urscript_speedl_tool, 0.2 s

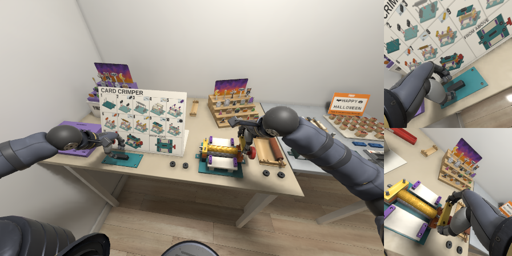R 208 389 345, 0 100 0, 11 0 99, 66, tips 15 5 124, 24 86 125, 6 87 125, -10 43 56, -22 41 51. L -330 460 354, 1 100 0, -14 0 -99, 32, tips 15 -23 125, 24 -70 125, 7 -70 125, -10 -40 66, -21 -39 60. Base. Camera 521, 0 67 74, 100 0 0

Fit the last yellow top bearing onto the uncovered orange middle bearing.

speedl(in_tool([0.007, 0.006, 0.016, 0.01, 0.00, 0.08]), a=5) # right
rq_move(118) # right
set_thumb([0.000, 0.000, 0.000]) # right
set_index([0.000, 0.000, 0.000]) # right
set_middle([0.000, 0.000, 0.000]) # right
set_ring([0.000, 0.000, 0.000]) # right
set_little([0.000, 0.000, 0.000]) # right
speedl(in_tool([0.002, 0.003, 0.028, 0.00, 0.00, 0.00]), a=5) # left
rq_move(170) # left
set_thumb([0.000, 0.000, 0.000]) # left
set_index([0.000, 0.000, 0.000]) # left
set_middle([0.000, 0.000, 0.000]) # left
set_ring([0.000, 0.000, 0.000]) # left
set_little([0.000, 0.000, 0.000]) # left
set_base([0.000, 0.000, 0.00])
